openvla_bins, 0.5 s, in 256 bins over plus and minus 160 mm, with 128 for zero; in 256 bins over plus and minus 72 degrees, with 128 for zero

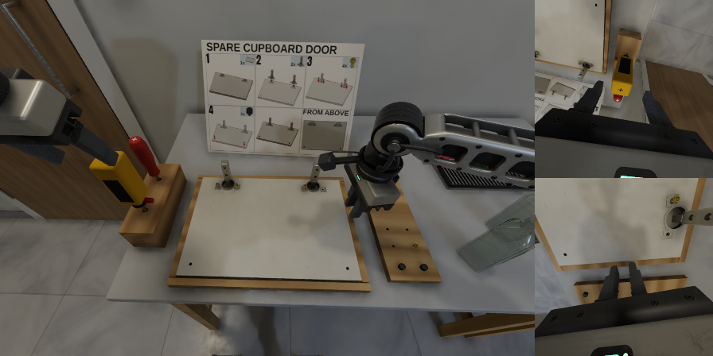R 185 64 484, -1 64 77, -12 -76 64, 19. L -263 -31 316, 2 35 94, -100 -3 3, 70. Base. Head 0 50. Camera 1321, 0 -64 -77

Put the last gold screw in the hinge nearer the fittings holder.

206 158 105 128 128 127 44 128 128 128 128 128 128 162 128 128 128 128 128
